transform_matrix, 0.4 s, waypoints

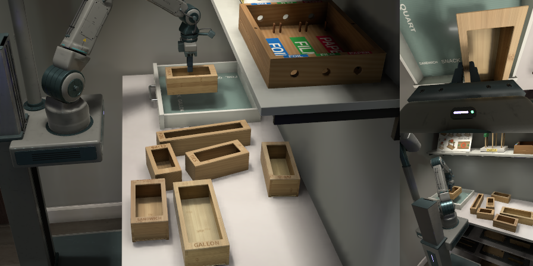R 522 286 157, 0 0 -100, -1 -100 0, 14. Base. Camera 311 -1648 1081, 11 84 -54, 99 -13 0
matrix: 1.000 -0.008 0.000 0.522 -0.008 -1.000 0.002 0.286 0.000 -0.002 -1.000 0.157; gripper: 0.014
base: 0.000 0.000 0.000

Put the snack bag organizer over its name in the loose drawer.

matrix: 1.000 0.001 0.001 0.502 0.001 -1.000 0.002 0.406 0.001 -0.002 -1.000 0.143; gripper: 0.000
